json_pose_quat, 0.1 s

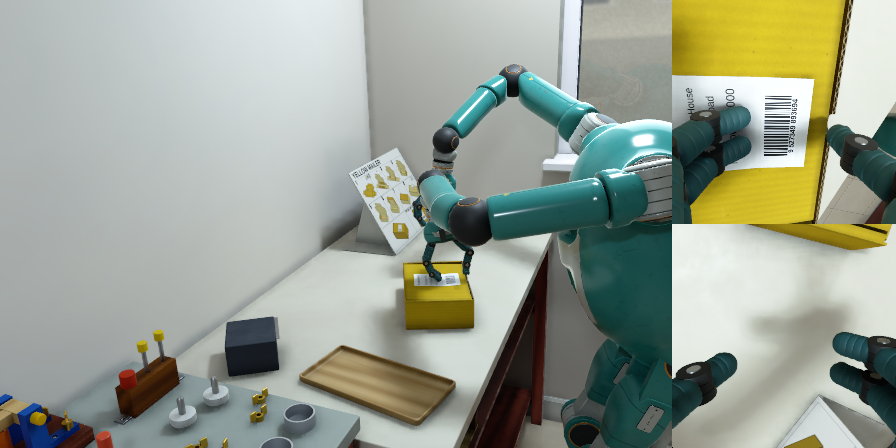R 449 -269 157, 13 5 -99, 93 34 14, 63, tips 0 -41 140, 12 40 141, -12 39 141. L 408 -50 95, -17 -2 -99, -98 -9 17, 53, tips 0 39 146, 12 -31 146, -12 -31 145. Base. Camera 394 1382 693, 20 -93 -30, -98 -18 -7
{"right": {"position": [0.449, -0.269, 0.157], "rotation": [0.041, 0.573, 0.816, 0.058], "gripper": 0.063, "thumb": [0.000, -0.041, 0.140], "index": [0.012, 0.040, 0.141], "middle": [-0.012, 0.039, 0.141]}, "left": {"position": [0.408, -0.050, 0.095], "rotation": [0.066, 0.735, -0.673, -0.055], "gripper": 0.053, "thumb": [0.000, 0.039, 0.146], "index": [0.012, -0.031, 0.146], "middle": [-0.012, -0.031, 0.145]}, "base": [0.000, 0.000, 0.000]}

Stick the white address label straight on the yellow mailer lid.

{"right": {"position": [0.450, -0.269, 0.156], "thumb": [0.000, -0.040, 0.140], "middle": [-0.012, 0.038, 0.142]}, "left": {"position": [0.406, -0.049, 0.090], "rotation": [0.058, 0.736, -0.672, -0.054], "gripper": 0.070, "thumb": [0.000, 0.038, 0.146], "index": [0.012, -0.049, 0.146], "middle": [-0.012, -0.049, 0.146]}}
